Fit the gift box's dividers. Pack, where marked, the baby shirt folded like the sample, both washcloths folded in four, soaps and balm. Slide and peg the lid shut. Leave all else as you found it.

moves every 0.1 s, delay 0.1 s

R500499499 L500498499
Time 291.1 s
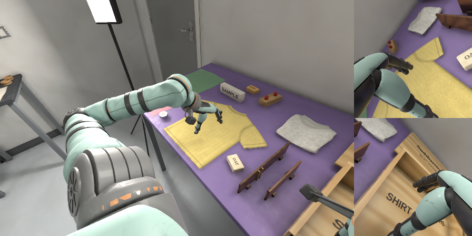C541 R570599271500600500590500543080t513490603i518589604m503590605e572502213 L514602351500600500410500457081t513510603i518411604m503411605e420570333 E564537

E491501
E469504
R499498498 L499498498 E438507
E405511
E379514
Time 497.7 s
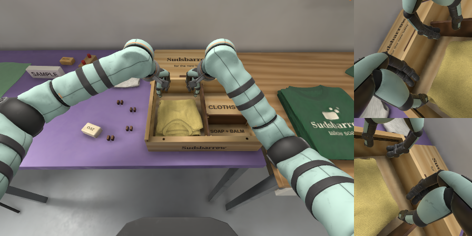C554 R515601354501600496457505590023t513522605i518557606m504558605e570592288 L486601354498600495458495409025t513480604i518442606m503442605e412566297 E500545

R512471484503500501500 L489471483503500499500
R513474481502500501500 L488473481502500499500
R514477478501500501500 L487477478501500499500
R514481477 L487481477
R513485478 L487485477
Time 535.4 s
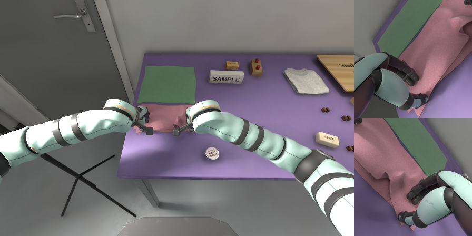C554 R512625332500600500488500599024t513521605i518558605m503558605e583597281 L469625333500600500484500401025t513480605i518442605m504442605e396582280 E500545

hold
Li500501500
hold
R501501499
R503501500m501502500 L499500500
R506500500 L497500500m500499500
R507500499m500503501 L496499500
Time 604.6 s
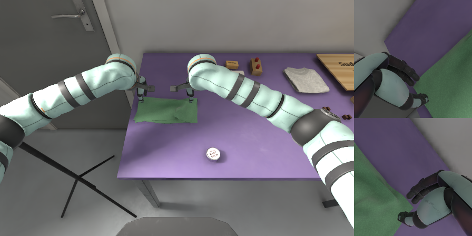C554 R512612352500600496496504600025t512520604i518558605m504558605e578578295 L467612353500600496494496400025t513480605i518442605m503441605e403572290 E500545

R498506475503500500500 L499506475503500500500
R498511479502500500500 L500512479
R499516486501500500500 L500516486501500500500
R499518492 L500518492
R500515495 L501515495
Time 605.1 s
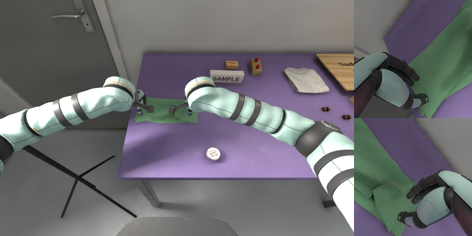C554 R511620344500600500496500600025t512520604i518558605m504558605e581584291 L467620344500600500494500400025t513480605i518442605m503441605e399577285 E500545

R501510496 L500510496
R501505497 L500505497
hold
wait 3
R500499499
R500503499 L500502499
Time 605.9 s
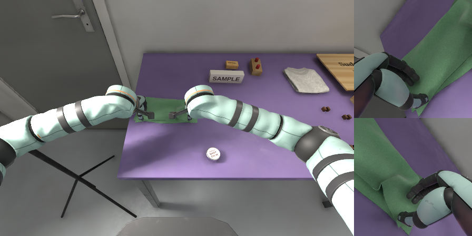C554 R511623343500600500496500600025t512520604i518558605m504558605e581585290 L467623343500600500494500400025t513480605i518442605m503441605e399579284 E500545

R500506499 L500504499
R500505499
R500502499 L501498499
R501502499t501501500 L501498499
Rm500499500 L500499500
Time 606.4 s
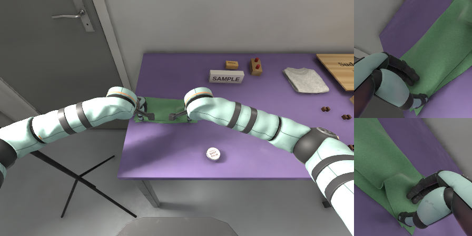C554 R511625343500600500496500600025t512520604i518558605m504558605e581586290 L467624343500600500494500400025t513480605i518442605m503441605e399580284 E500545

R501501499 L500500500
hold
hold
Rm499500501
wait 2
Rt501501500
R501500499 L501499499
L501500499
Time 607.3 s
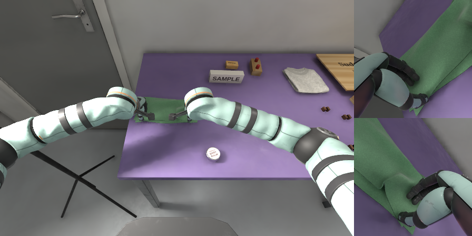C554 R511625343500600500496500600024t512521604i518558605m503557605e581586290 L467625343500600500494500400025t513480605i518442605m503442605e399580284 E500545

Rm500501500
R500500499 L500499499
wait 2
Lm500501501
Rm501501500 Lt500499500
Rt501500501m501501501
Lm501500500
R502500499 L500500499
R505500499m500501500 L499500499
R507500499t501500500 L498499500
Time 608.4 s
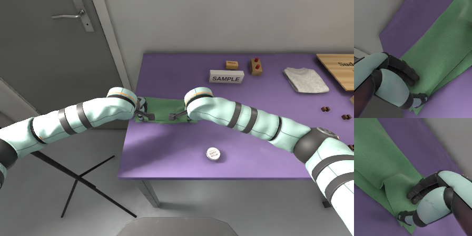C554 R511625343500600500496500600024t514521605i518558605m504558606e581586289 L467625343500600500494500400024t513479604i518442605m504442605e399580284 E500545

R507500499 L497499500t500501500
R507500499t499499499
R508500499 L498499499m499499500
R508500499t498499499 L497499499
R507500499t497499500 L497499500m499499501
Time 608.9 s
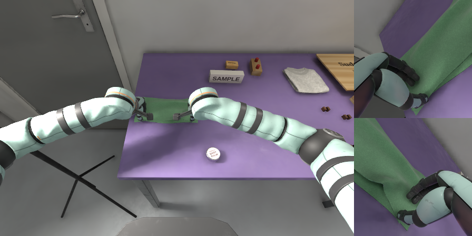C554 R515625343500600500496500600024t515521604i518558605m504558605e585586288 L465625343500600500494500400025t513480604i518442605m504443605e398580283 E500545

R506500499m499500500 L498499500
hold
Rt500504500i500497500m500498500
Rt501509498i500495499m500497499 L499500499
hold
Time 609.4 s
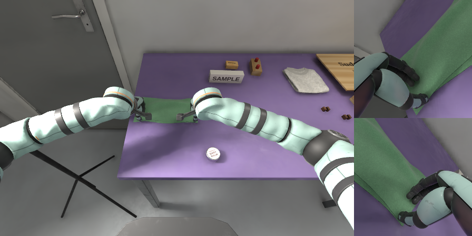C554 R516625343500600500496500600022t513522604i518557605m504557605e586586288 L465625344500600500494500400025t513480605i518442605m504443605e397580283 E500545

Rt500505499m500498500 Lm499498500
Rt499500500i500499500
Rt499497501i500501501
R500496499m500501501 L500498499m500498501
R500490499500498500500t500493501i500505501m500504501 L500495499t500499500
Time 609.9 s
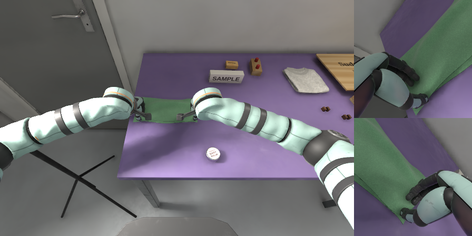C554 R516625343500600500496500600016t513526604i518555605m504555605e586586288 L464625343500600500494500400025t513480605i518442605m503442605e397580283 E500545

R500482500500496500500t500490501i500508500m500508500 L500492499
R499474500500494500500t500490501i500509500m500508500 L501488499m501500500
R496475500500490500500i500506500 L501485499m500501499
R493483501500486500500 L500483499
R490490503500484500500 L500483499
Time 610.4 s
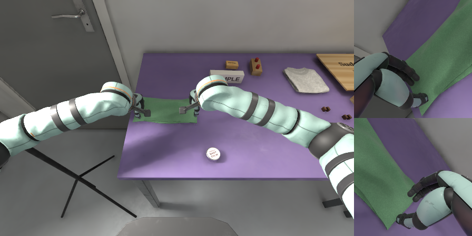C554 R515614343500600500480500598036t513515605i518564605m504564605e587580290 L464619343500600500494500400024t513479604i518442605m503442605e397577284 E500545

R489494503500484500500 L499483499
R489496503500483500500 L499483499499501500500
R489497503500483500500 L498483499499502500500
R489497503500483501500 L497483499500503500500
R490496503500483501500 L497483498501503500500
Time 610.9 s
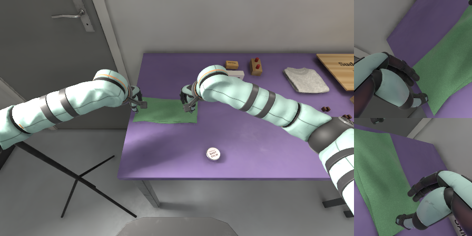C554 R508613345500600500450500586036t513515605i518564605m504564605e586578292 L463610343500600500491500400024t513479604i518442605m503442605e395572285 E500545

R490496503500483500500 L497483498500504500500
R490497502500483500500 L496483498500504500500
R489497502500483500500 L496484498500504500500
R489496503500483500500 L496484498500504500500
R490496503500484500500 L496483498500504500500
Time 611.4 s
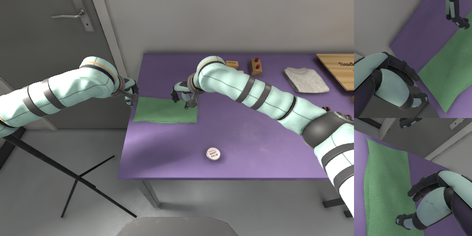C554 R503612347501600500427501568036t513515605i518564605m504564605e583576294 L461603343500600500484500401024t513479604i518442605m503442605e392568284 E500545

R490496503501484501500 L496483498500505500500
R489497502501483501500 L496484498500505500500
R490499502500483500500 L497484497500504500500
R490502502500483500500 L496483498500504501500
R490505502500483500500 L496483498500504500500
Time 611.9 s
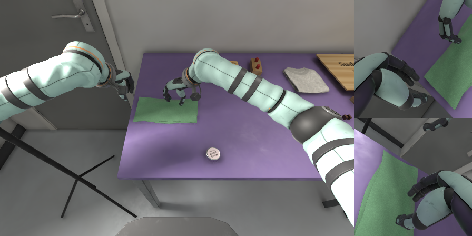C554 R496612350500600500408500538036t513515605i518564605m504564605e575575297 L459593342500600500475500403024t513479604i518442605m503442605e389561283 E500545

R491508501500483500500 L497484498500504500500
R491508501500483500500 L497484498500504500500
R491507501501484500500 L497484498500504500500
R492506500501486500500 L497485498500504500500
R493505500500488500500 L497487498500503500500
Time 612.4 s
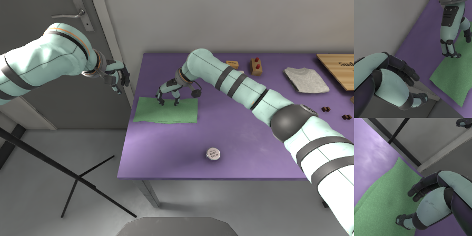C554 R491617351500600500400500508036t513515605i518564605m504564605e564576298 L457585341500600500468500405024t513479604i518442605m503442605e387557282 E500545

R495504500500491500500 L498490498500502500500
R498502499501494500500 L499493498500502500500
R500499499
hold
hold
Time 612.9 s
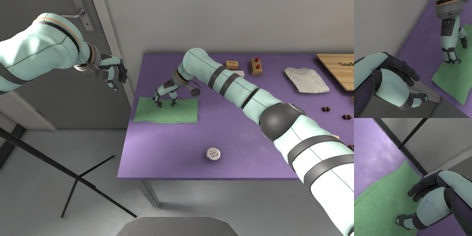C554 R489618351500600500400500498036t513515605i518564605m504564605e560575299 L456583341500600500465500406024t513479604i518442605m503442605e386555281 E500545

hold
R501504499
R501509499
R501510498
R501509498
R502506498
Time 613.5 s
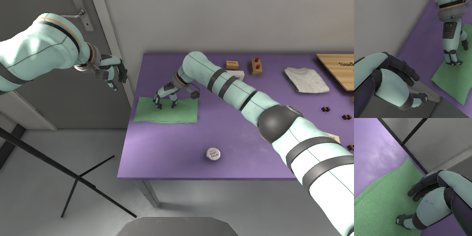C554 R489622351500600500400500498036t513515605i518564605m504564605e559577298 L456583341500600500465500406024t513479604i518442605m503442605e386555281 E500545

hold
hold
hold
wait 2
R501502499
R501506499
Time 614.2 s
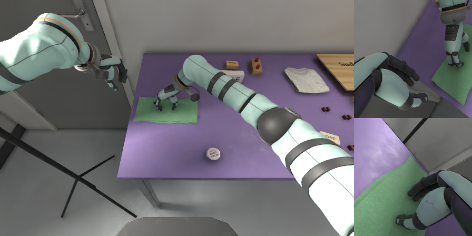C554 R490624351500600500400500498036t513515605i518564605m504564605e559578298 L456583341500600500465500406024t513479604i518442605m503442605e386555281 E500545

R501506499
R501505498
R501504499499500500500
R501503499
R501502499
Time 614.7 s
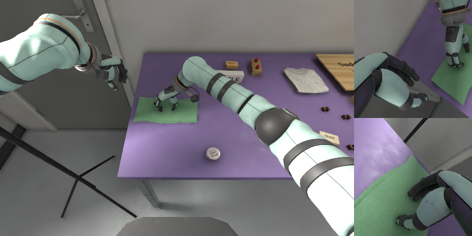C554 R490625352500600500400500498037t512515605i518564605m504564605e558578298 L456583342500600500465500406024t513479604i518442605m503442605e386556282 E500545

hold
Rt500500499
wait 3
Rt500502500i500498500m500498500
Rt500504500i500495500m500496500
Rt500504501
Rt500504500i500495500m500496500
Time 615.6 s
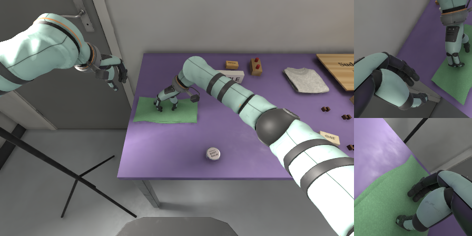C554 R490625352500600500400500498033t513516604i518562605m504562605e558578298 L456583341500600500465500406024t513479604i518442605m503442605e386555281 E500545

Rt500504500i500495500m500496500
Rt500504500i500495500m500496500
Rt500504500i500495500m500496500
Rt500504500i500495500m500496500
Rt500504500i500495500m500496500
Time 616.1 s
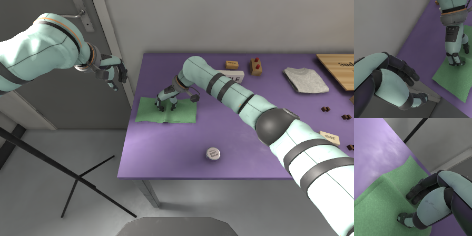C554 R490625352500600500400500498024t512519604i518556605m504556605e558578298 L456583341500600500465500406024t513479604i518442605m503442605e386555281 E500545

Rt500504500i500495500m500496500
Rt500505500i500495500m500496500
Rt500505500i500494500m500496500
Rt500505500i500494500m500496500
Rt500505500i500494500m500496500
